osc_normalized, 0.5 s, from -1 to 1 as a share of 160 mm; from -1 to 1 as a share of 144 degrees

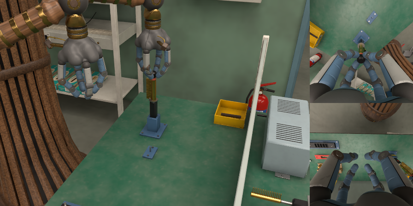R 572 -25 1074, 0 0 -100, 33 95 0, 36, tips 0 -28 179, 27 0 179, 0 28 179, -28 0 179. L 573 285 1033, 0 0 -100, 36 -93 0, 21, tips 0 19 180, 21 -1 179, -1 -21 179, -20 1 179. Camera 1369 -505 1550, -61 61 -50, 71 70 -1

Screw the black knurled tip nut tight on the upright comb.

[0.000, 0.000, 0.000, 0.000, 0.000, 0.000, 0.64, 0.000, 0.000, 0.000, 0.000, 0.000, 0.000, 0.000, 0.000, 0.000, 0.000, 0.000, 0.000, -0.002, 0.007, -0.005, 0.000, 0.000, -0.392, 0.97, 0.000, -0.070, -0.047, -0.098, 0.003, -0.066, 0.010, 0.095, -0.068, 0.099, -0.001, -0.069]
